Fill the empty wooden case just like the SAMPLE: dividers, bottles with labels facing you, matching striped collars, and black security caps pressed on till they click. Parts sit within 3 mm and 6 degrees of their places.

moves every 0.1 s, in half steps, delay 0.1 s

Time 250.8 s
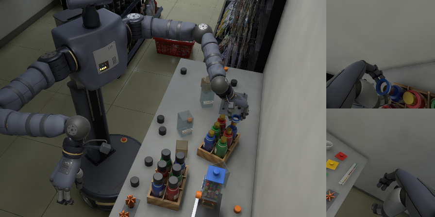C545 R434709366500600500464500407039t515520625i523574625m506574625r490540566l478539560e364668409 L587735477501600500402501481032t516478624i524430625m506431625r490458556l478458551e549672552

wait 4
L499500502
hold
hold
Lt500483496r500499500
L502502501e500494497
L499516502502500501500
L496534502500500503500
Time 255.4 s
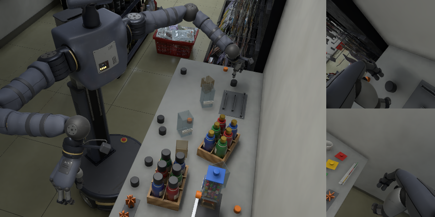C545 R434709367500600500464500407039t515520625i523574625m506574625r490540566l478539560e364668409 L611755586500600500441500420051t515486624i524420625m506420625r490460566l478461560e538677614

L503544517e507504488
L501528506500498500500
L501512498
hold
hold
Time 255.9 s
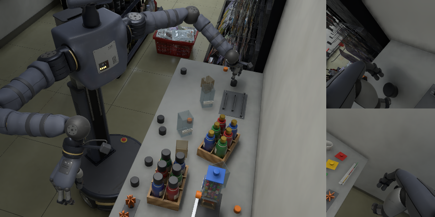C545 R434709366500600500464500407039t515520625i523574625m506574625r490540566l478539560e364667409 L613766591500600500444500417051t515486624i524420625m506420625r490460566l478461560e540679611

L500498500
hold
hold
hold
L500498500
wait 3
L498514499
L498530499
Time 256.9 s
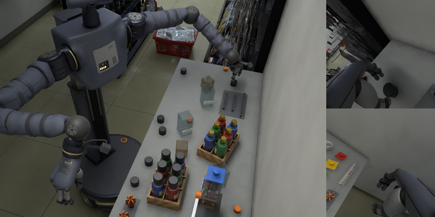C545 R434709366500600500464500407039t515520625i523574625m506574625r490540566l478539560e364667409 L613765591500600500444500417051t515486624i524420625m506420625r490460566l478461560e540679611

L500538497
L501536498t500496500i500504500m500504500
L500528500t500495500i500505500m500505500
L497516500m500505500
L497508500t500496500i500504500m500505500
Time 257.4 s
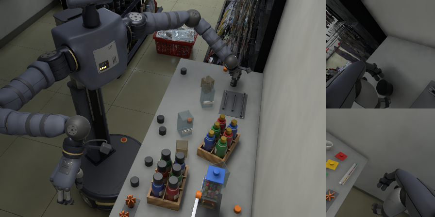C545 R434709366500600500464500407039t515520625i523574625m506574625r490540566l478539560e364667409 L613774591500600500444500417045t515484624i524423625m506423625r490460566l478461560e541682608

Lt500496500i500504500m500505500
Li500504500m500505500
Lt499496500i500504500m500505500
Lt499501500i500504500m501500500
hold
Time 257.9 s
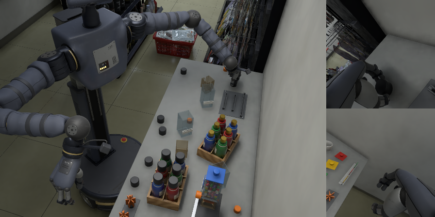C545 R434709366500600500464500407039t515520625i523574625m506574625r490540566l478539560e364667409 L612775591500600500444500417035t515479624i524429625m506430626r490460566l478461560e542683607

Lt500497499i499500500m500502499
Lt501488498i499502499m499506498r500500498l501500498
L500496500t501488498r500500497
L500480500t501488498i500504499m500506498r500500497l501500497
L500460500t501488498i500505499m500507498r500500497
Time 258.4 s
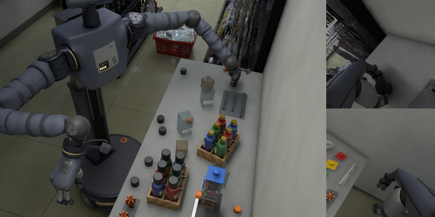C545 R434709366500600500464500407039t515520625i523574625m506574625r490540566l478539560e364667409 L612775591500600500444500417033t515478624i523430625m506430625r490460564l479461558e542683608

L498432496r500500497l501500497
L495410489500502500500r500500497
L486404465500506500500t500487497i499506499m500508498r500500497l500500498
L476410435500512500500t501485497i499507499r500499497l500500498
L471426412500516500500t501483496m500509497l500499498e505480496
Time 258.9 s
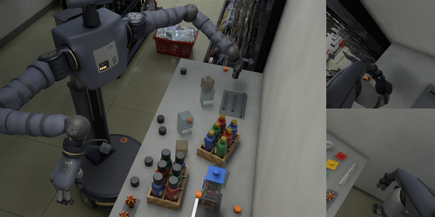C545 R434709367500600500464500407039t515520625i523574625m506574625r490540566l478539560e364667409 L611756587500600500442500418032t515478624i524430625m506431625r490460560l479461555e538677615

L466440398500516500500r500499498l500499498e514484481
L461450390500518500500e518488469
L460460389502518501500e522488459
L459466386499518502500i499507498r499499499l500499499e525486449
L459472386499518502500e526486444
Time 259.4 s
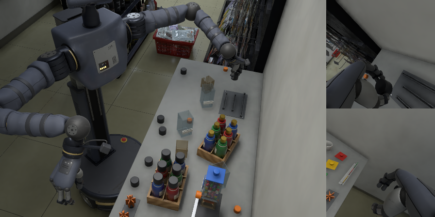C545 R434709366500600500464500407039t515520625i523574625m506574625r490540566l478539560e364667409 L601739560501600501430501429032t515477624i524430625m506431625r490459557l479460552e541673609

L459478386500520500500
L459482383500520500500r500498499l500499499
L459486383499520502500
L459490383499520502500e520490415
L458494385500518500500e516488407
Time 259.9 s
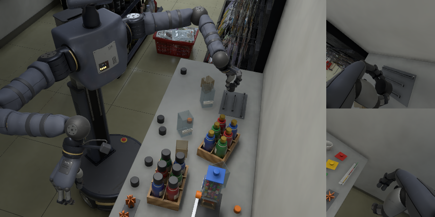C545 R434709366500600500464500407039t515520625i523574625m506574625r490540566l478539560e364668409 L590733528501600500418500443032t515477624i524431625m506431625r490457556l478458551e548671590

L458494385500518500500
L460496389500520500500
L464500397500518500500
L470502416500514500500
L476502435499512502500e495496446
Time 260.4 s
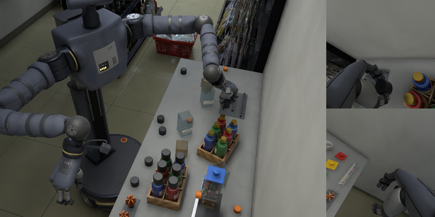C545 R434709366500600500464500407039t515520625i523574625m506574625r490540566l478539560e364668409 L579732497500600501409501458032t515477624i524431625m506431625r490457556l478458551e551670565

L485502457497508500500
L491502476498504499500t500484496
L495502489
hold
hold
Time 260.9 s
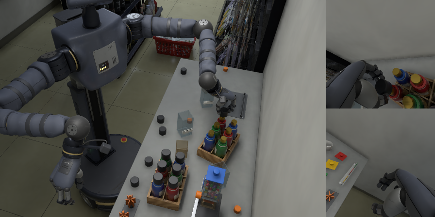C545 R434709366500600500464500407039t515520625i523574625m506574625r490540566l478539560e364668409 L574733485500600500407500464032t515477624i524431625m506431625r490457556l478458551e550670556

hold
hold
L499512502
L498524503
L498530503
L500530503
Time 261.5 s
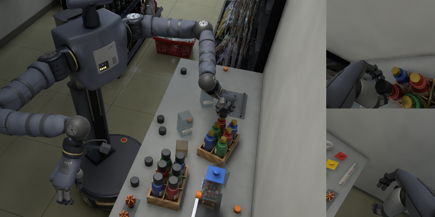C545 R434709366500600500464500407039t515520625i523574625m506574625r490540566l478539560e364668409 L574735486500600500407500464032t515478624i524431625m506431625r490457556l478458551e550671556

L502524501
L500516500t501488498i499505499m500507498
Lt500496500i500502500m500502500
L500502500t500501500i500499500m500499500
L500502500t500502500i500498500m500498500
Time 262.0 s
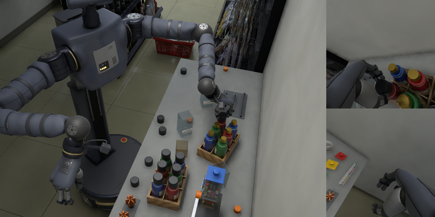C545 R434709366500600500464500407039t515520625i523574625m506574625r490540566l478539560e364668409 L574741486500600500407500464033t515478624i524431625m506430626r490457556l478458551e550674555

Lt500503500i500496500m500497500
Lt500504500i500496500m500496500
Li500495500m500494500r500502504l500502504
Li500496500r500501504l500501503
Lr500502507l501502505
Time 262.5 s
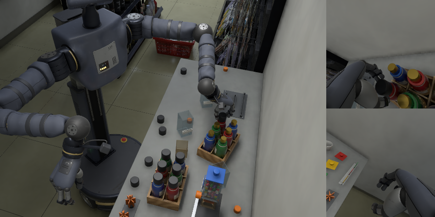C545 R434709366500600500464500407039t515520625i523574625m506574625r490540566l478539560e364668409 L574741486500600500407500464043t514483624i524425625m506425626r490458557l478459551e550674555

L499496502r500500504
L499482502r500500503l500500502
L500470500t501495500i500503501m500505500r500501504l500500504
L499472502t501488500i500511501m500513500
L497480500t500488500i500512500m500513500
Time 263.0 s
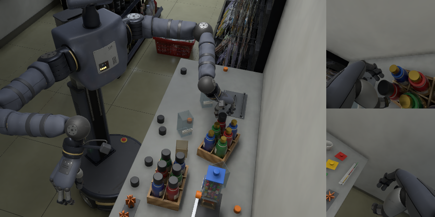C545 R434709366500600500464500407039t515520625i523574625m506574625r490540566l478539560e364668409 L574738486500600500407500464045t515483624i524423625m506423626r490459564l478460557e550673556

L497490500t500489500i500514500m500513500
Lt500494500i500507500m500506500
Li500505500m500504500
Lt500496500m500502499
L500504500t500496499i499504499m500503499r500500499l501500499
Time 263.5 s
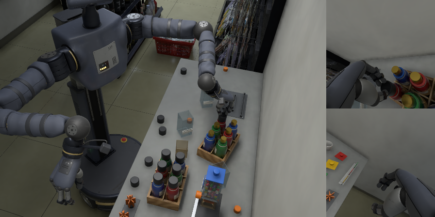C545 R434709366500600500464500407039t515520625i523574625m506574625r490540566l478539560e364668409 L574735486500600500407500464014t515469625i524439626m506439626r490460566l478461560e550672556

L500510500t500498500i500501500m500501500l501500500e500500497
L500520500e500504497
L500524500m500499500e500506497
L499532502
L502540501i500498500
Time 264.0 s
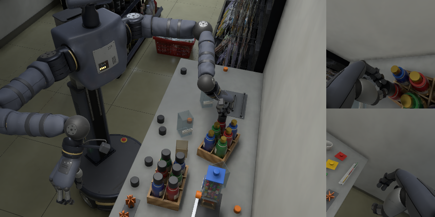C545 R433709367500600500464500407039t515520625i523574625m506574625r490540566l478539560e364667409 L574736486501600499407501464009t515466624i523442625m506442625r490460566l479461559e550672556

L502542501
L502546501i501498500m500499501
Lm500499501
hold
Lt500502501
Li500498501
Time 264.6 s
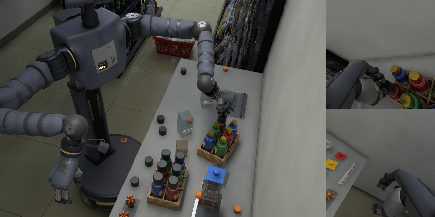C545 R433709367501600500464500407039t515520625i523574625m506574625r490540566l478539560e364667409 L573737486502600499407501464009t515465624i524441625m506441625r490460566l479461559e550672556

L503542502m500499502
L503520502t501503501
L504498505503502502500t501508501i501493501m500494502
L510488517502510501500t501519500i501483500m500483501
L517484535500518500500t500521499i500474499m500473499
L528486567500534500500t500514500i499484500m500484499
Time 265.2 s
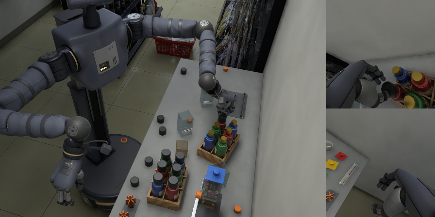C545 R434709366500600500464500407039t515520625i523574625m506574625r490540566l478539560e364668409 L575736488500600500405500469032t516477625i524429626m506429626r490460566l479461559e550671558

L540494598500552500500i499495500m500495499e498488638
L547500616500562500500e483496666
L543502621499566502500e464508667
L535500622500568500500e444508665
L526500621500568500500
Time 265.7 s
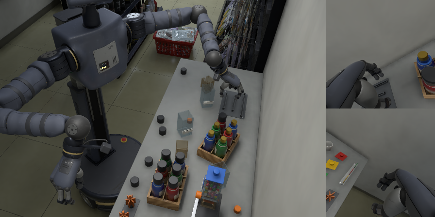C545 R434709367500600500464500407039t515520625i523574625m506574625r490540566l478539560e364667409 L586735517500600500402500521053t515487625i523419625m506419625r490460566l479461559e547670596

L517502609500564500500
L511502600500560500500
L504504592500558500500
L499504589500556500500
L493506587500554500500
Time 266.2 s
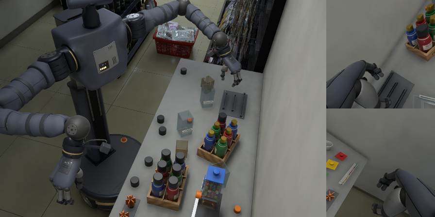C545 R434709367500600500464500407039t515520625i523574625m506574625r490540566l478539560e364668409 L589735545500600500430500572053t515487625i523419625m506419625r490460566l479461559e529675626

L487508585500556500500
L479510589501560498500
L472510593501564498500
L460514599500570500500
L448518605502576501500e473514517
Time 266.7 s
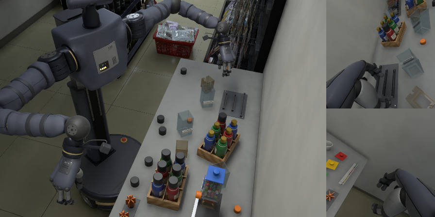C545 R434709366500600500464500407039t515520625i523574625m506574625r490540566l478539560e364668409 L584737570501600500479500598053t515487625i523419625m506419625r490460566l479461560e517677637

L436520604502578501500e473514517
L427522600502578501500e474512516
L419528597502574501500
L414532591502572501500
L409536584503570502500
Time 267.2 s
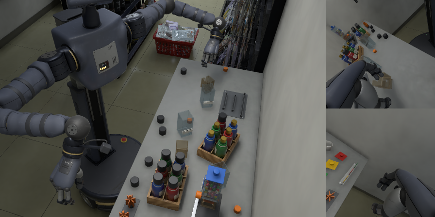C545 R434709367500600500464500407039t515520625i523574625m506574625r490540566l478539560e364668409 L565744598502600499547500588053t515487625i523419625m506419625r490460566l479461560e508681642

L405540579503566502500e459504519
L408546572503560502500e457506518
L415554562503554502500e455502517
L437558543502538501500
L462558524502522501500
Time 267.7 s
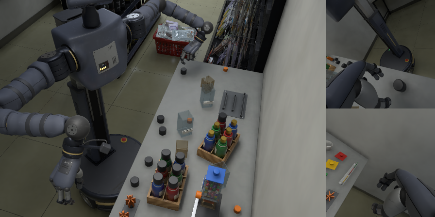C545 R434709367500600500464500407039t515520625i523574625m506574625r490540566l478539560e364668409 L541756617501600499587500550053t515487625i523419625m506419625r490460566l479461560e496682648

L483548510502512501500
L495532504
L499516502
L500504500
hold
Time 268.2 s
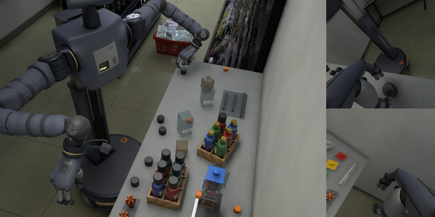C545 R434709366500600500464500407039t515520625i523574625m506574625r490540566l478539560e364668409 L537766619500600500590500543053t515487625i523419625m506419625r490460566l479461560e496682648

hold
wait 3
L500502500
hold
hold
L500514500
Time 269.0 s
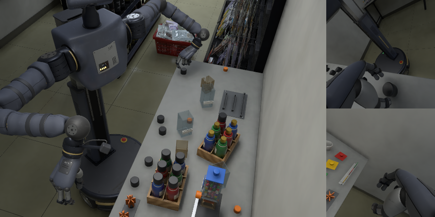C545 R434709367500600500464500407039t515520625i523574625m506574625r490540566l478539560e364668409 L537766619500600500590500543053t515487625i523419625m506419625r490460566l479461560e497682648

L500528500
L501534498
L501534498t500494499i500504500m500504500
L501526498t500493499i500505500m500505500
L500516500i500505500m500505500
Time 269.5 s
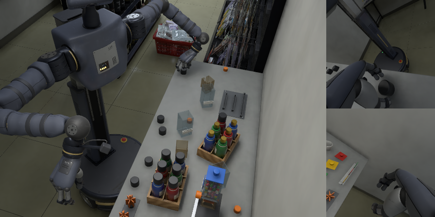C545 R434709367500600500464500407039t515520625i523574625m506574625r490540566l478539560e364668409 L538773619500600500590500543051t515486625i523420625m506420625r490460566l479461560e500682646

Lt500496500i500505500m500505500
Li500505500m500505500
Lt499497500i500505500m500505500
Lt499497500i500505500m500505500
Lt500501500i500506500m500505500
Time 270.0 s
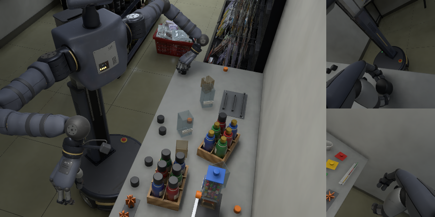C545 R434709366500600500464500407039t515520625i523574625m506574625r490540566l478539560e364668409 L538775619500600500590500543036t515479624i523428626m506428625r490460566l479461560e501682646

Lt501497500i500502500m500501500
Lt501489498i500503499m500503499r500499498l500500498
L500502500t502481496i499505498m500505498r500500497
Li499507498m500507497r500500497l501500497
L500498500t501482496i499510498m500509497r500500497
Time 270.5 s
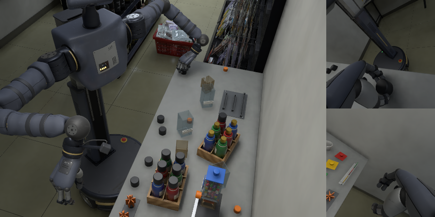C545 R434709366500600500464500407039t515520625i523574625m506574625r490540566l478539560e364668409 L538775619500600500590500543032t515478624i524430625m506430625r490460564l479461558e501682646

L500482500t501483496r500500497l501500498
L500460500r500500497l500500498e476500509
L500432497r500500497l500500498e462498514
L499412487
L504408461502498501500r500499498l500499498
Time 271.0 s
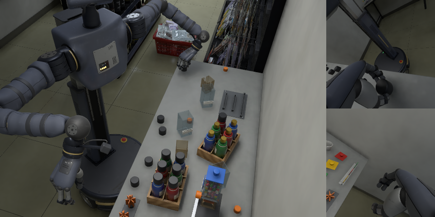C545 R434709367500600500464500407039t515520625i523574625m506574625r490540566l478539560e364668409 L538766619500600500590500543032t515477624i524431626m506431625r490460560l479461554e497682647

L509412430500496500500
L513426408500494500500
L515440395500492500500r499499498l500499498e542502483
L517450386499492502500e554504477
L515458382499490502500
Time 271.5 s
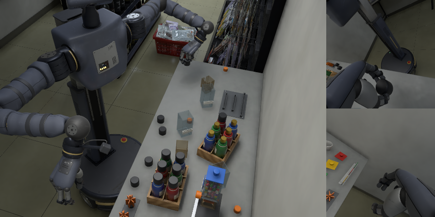C545 R434709366500600500464500407039t515520625i523574625m506574625r490540566l478539560e364668409 L540744599501600500588499547032t515477624i524431626m506431625r490459557l479459552e499680647

L515466382500488500500r500498499
L516472380500486500500
L516476380497484500500
L515482382497482500500
L513488398498484499500
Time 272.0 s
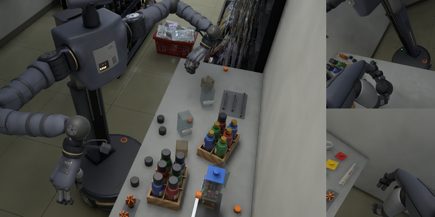C545 R434709366500600500464500407039t515520625i523574625m506574625r490540566l478539560e364668409 L544735566500600501582500557032t515477624i524431626m506431625r490457556l478459551e518677637

L512490412498486499500
L515492409498484499500
L516494397498480499500
L515496385498478499500
L517498379500474500500e552480422
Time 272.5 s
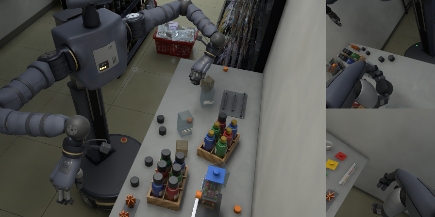C545 R434709367500600500464500407039t515520625i523574625m506574625r490540566l478539560e364668409 L548732539500600501572499570032t515477624i524431626m506431625r490457556l478459551e533673622

L517498376498472499500e550480415
L517498376498470499500e543482415
L515502377498470499500e538486407
L518502377498468499500e531484406
L518502377498466499500
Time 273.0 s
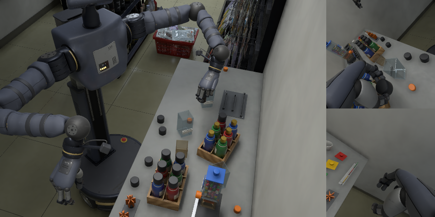C545 R434709366500600500464500407039t515520625i523574625m506574625r490540566l478539560e364668409 L552732505500600501551499586032t515477624i524431626m506431625r490457556l478459551e546669598

L518500377498464499500
L516500383498464499500t503482496l500499500
L515502392500466497500e503478408
L513504411498470496500e499480417
L512504429497476498500e495486439
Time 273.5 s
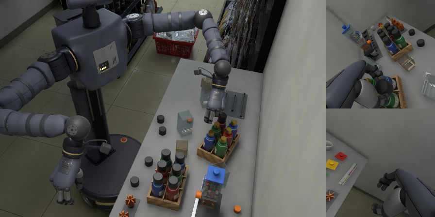C545 R434709366500600500464500407039t515520625i523574625m506574625r490540566l478539560e364668409 L556732472499600501521499598031t516477624i524431626m506431625r490457556l478458551e550664570

L510506455498484499500
L508504476500490497500
L504504491
L502500497
L500500500
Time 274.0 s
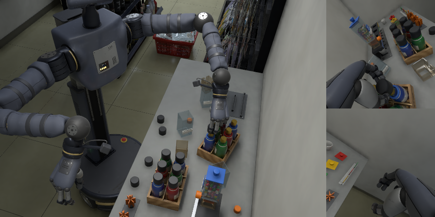C545 R434709366500600500464500407039t515520625i523574625m506574625r490540566l478539560e364668409 L558733460501600500508500600031t516477624i524431626m506431625r490457556l478458551e549662559

hold
hold
Lt501482496m500508498
L500506503499500502500
L501516506500500503500
L504524505
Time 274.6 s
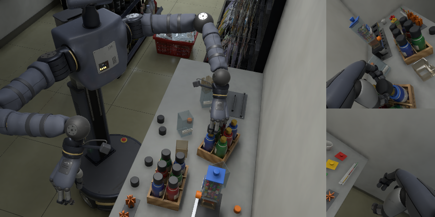C545 R434709366500600500464500407039t515520625i523574625m506574625r490540566l478539560e364668409 L558734461500600500508500600032t516477624i524431626m507431625r490457556l478458551e549663559

L502528504
L500526500
L500518500
L500510500t500491499i499505499m500504499
L500506500t501500500i500501500m500501500
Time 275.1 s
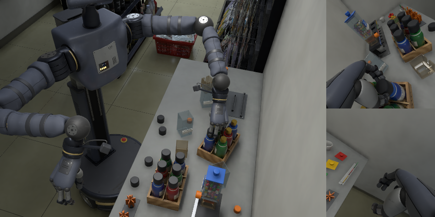C545 R434709366500600500464500407039t515520625i523574625m506574625r490540566l478539560e364668409 L558740461500600500508500600032t516477624i524431626m507431626r490457556l478458551e550667559

Lt500501500i500498500m500498500
Lt500502500i500497500m500497500
Lt500503500i500496500m500496500
Lt500506500i500493500m500493500r500501502l500501501
Lt499504500r500503503l501502505
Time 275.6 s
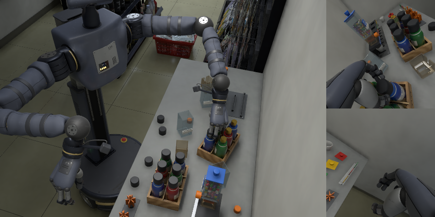C545 R434709366500600500464500407039t515520625i523574625m506574625r490540566l478539560e364668409 L558741461500600500508500600040t516481625i524427626m507427626r490457556l478458551e550667559

Lr500502506l500501503
Lr500501504l501502505
L499492502l500500503
L499476502r500500502
L499468502t500490500i499510500m500509500r500500505l501501503
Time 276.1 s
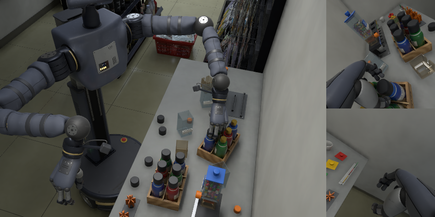C545 R434709366500600500464500407039t515520625i523574625m506574625r490540566l478539560e364668409 L558740461500600500508500600048t515485625i524422626m507422626r490459562l478460557e550667559

L498474503t500487500i499513500m500513500e498480506
L498486503t500488500i500514500m500513500
Lt500489499i500507499m500509499
L500500500500498500500t500496499i500507499m500506499
Lt500497500m500504500
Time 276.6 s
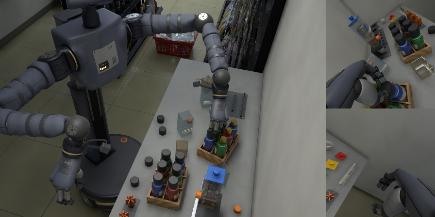C545 R434709366500600500464500407039t515520625i523574625m506574625r490540566l478539560e364668409 L558735462500600500507500600017t515469624i524437625m507437625r490460566l479461560e550663560

L500502500t500498500i500503500
L500508500t500497500
L500514500t500497499i500502500m500503499r500500499
L502522501t500499500i500500501m500501499r500501500
L500526503i500499500
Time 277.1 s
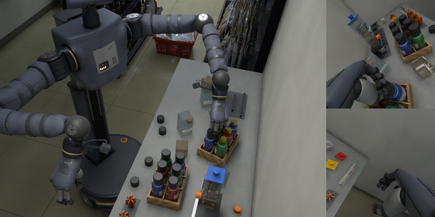C545 R434709366500600500464500407039t515520625i523574625m506574625r490540566l478539560e364668409 L558736461500600500507500600009t515466624i524442625m507441625r490460566l479461560e550664560

L501536506m500499501
L502540504
L505542504m500499501r500499500
L503544502t500494499i500502500m499502499r500499499l500499499
Lt501488497i499505499m499505498r500500497l500500497
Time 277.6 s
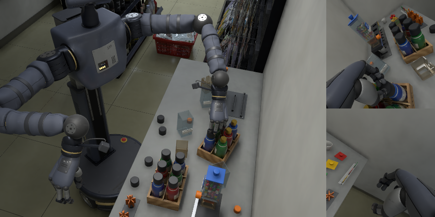C545 R433708367501600500464500407039t515520625i523574625m506574625r490540566l478539560e364668409 L558737461501600499506501600009t515466624i523442625m507441625r490460566l479461560e550665559

Lt501484495i499507498m499507497r500500497
Lt501485495r500500497l501500497
Lt501491498i500503499m500501500r500500497l501499497
L502542501503502500500t500498500i499500500m501497502r500500497
L500526503t500500501i500499501m501496502r500500497l500500498
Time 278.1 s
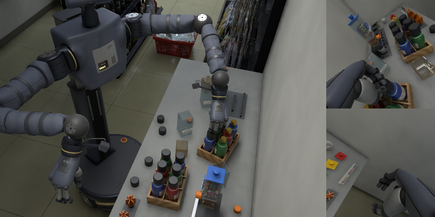C545 R433708367501600500464500407039t515520625i523574625m506574625r490540566l478539560e364668409 L558737461500600499506501600000t516459622i523445624m506447623r490460561l479460555e550665559

L500502503l500500498
L492490494t500505501i501494501m500494501l500500499e498484496
L473480483500504500500t499516502i501484502m500485502r500500503l500500503e495476486
L436474468500508500500t499524501i501478500m500478501r500500504e491472471
L404476455500510500500t500521501i500481500m500482500e487472453
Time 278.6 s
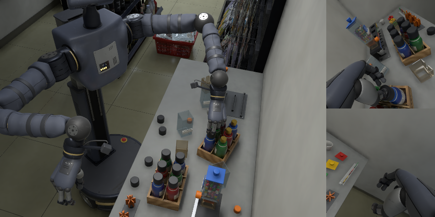C545 R434709366500600500464500407039t515520625i523574625m506574625r490540566l478539560e364668409 L554734459500600500509500600020t515470624i524434626m506434626r491460561l479461555e549662559

L390482444500512500500r500500502l500500502e481468441
L386488439500514500500m500496500r500500502e476472431
L386494439500514500500i500499500l500500502e472478427
L383496439499514502500r500500502l500500502e465482422
L382498441500514500500e459486420
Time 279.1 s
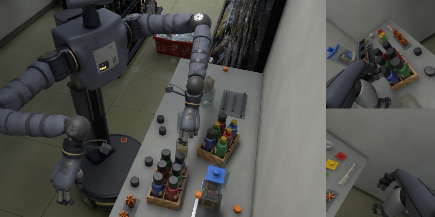C545 R434709366500600500464500407039t515520625i523574625m506574625r490540566l478539560e364667409 L523731443500600500521499598052t515487625i524420625m506420625r491460565l479461558e543655542

L385500441498514499500e455492420
L386514442499514502500e450504419
L388532443499514502500
L397554447500512500500
L407572452500510500500e453572429
